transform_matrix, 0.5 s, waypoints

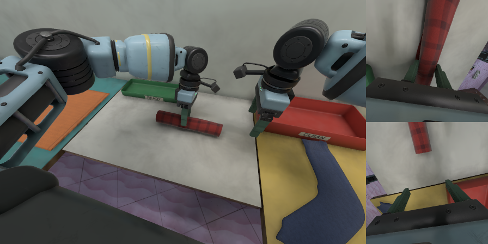R 542 -103 112, 0 1 -100, 100 1 0, 90. L 551 113 36, -30 0 -95, -95 -1 30, 40. Base. Head 17 49. Camera 223 23 412, 63 19 -75, 29 -96 0
right matrix: -0.011 1.000 -0.001 0.542 1.000 0.011 0.006 -0.103 0.006 -0.001 -1.000 0.112; gripper: 0.090
left matrix: 0.006 -0.953 -0.302 0.551 -1.000 -0.008 0.004 0.113 -0.006 0.302 -0.953 0.036; gripper: 0.040
base: 0.000 0.000 0.000
head: 0.298 0.854

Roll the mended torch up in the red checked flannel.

right matrix: -0.011 1.000 -0.002 0.542 1.000 0.011 0.006 -0.103 0.006 -0.001 -1.000 0.112
left matrix: 0.003 -0.917 -0.399 0.553 -1.000 -0.004 0.002 0.113 -0.004 0.399 -0.917 0.037; gripper: 0.062
